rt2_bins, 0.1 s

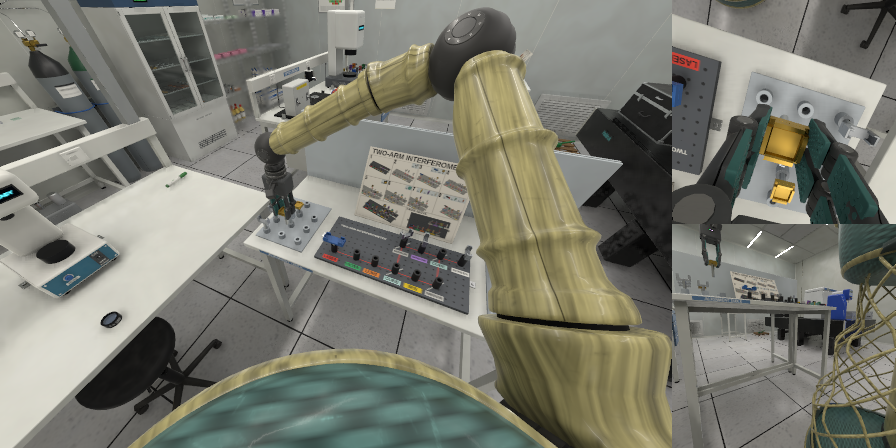R 743 104 1030, 1 0 -100, 50 86 0, 35. Base. Camera 131 -9 1557, 70 -8 -71, -12 -99 0

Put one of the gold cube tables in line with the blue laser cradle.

0 119 112 129 128 128 128 254 128 128 128
